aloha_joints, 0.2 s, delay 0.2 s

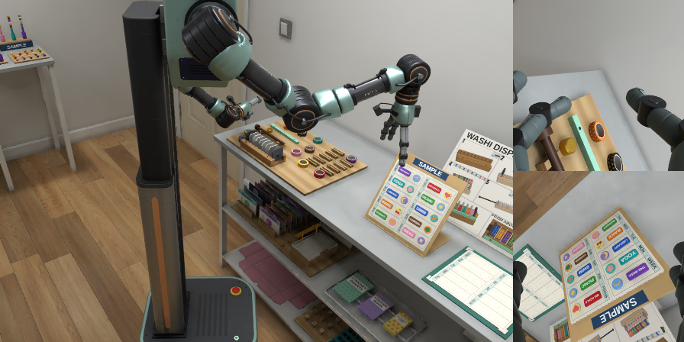R joints 41 -16 72 -13 -114 -85, 594 -113 306, 0 0 -100, 0 100 0, 126, tips 0 -75 146, 12 74 147, -12 74 147. L joints -43 17 92 -84 -61 -86, 218 536 130, 48 85 -20, 60 -15 78, 68, tips 0 34 146, 12 -71 147, -12 -32 147. Torso joints 905. Base. Camera 115 -1217 943, 6 84 -55, 100 -5 4
[-0.743, 0.292, 1.599, -1.468, -1.058, -1.503, 0.54, 0.000, 0.034, 0.146, 0.012, -0.071, 0.147, -0.012, -0.032, 0.147, 0.713, -0.283, 1.264, -0.233, -1.988, -1.479, 1.00, 0.000, -0.075, 0.146, 0.012, 0.074, 0.147, -0.012, 0.074, 0.147, 0.905, 0.000, 0.000, 0.000]

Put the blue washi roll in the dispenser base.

[-0.798, 0.296, 1.385, -1.991, -0.973, -1.541, 0.54, 0.000, 0.033, 0.145, 0.012, -0.071, 0.147, -0.012, -0.032, 0.146, 0.714, -0.282, 1.262, -0.233, -1.987, -1.478, 1.00, 0.000, -0.075, 0.146, 0.012, 0.074, 0.147, -0.012, 0.074, 0.147, 0.905, 0.000, 0.000, 0.000]
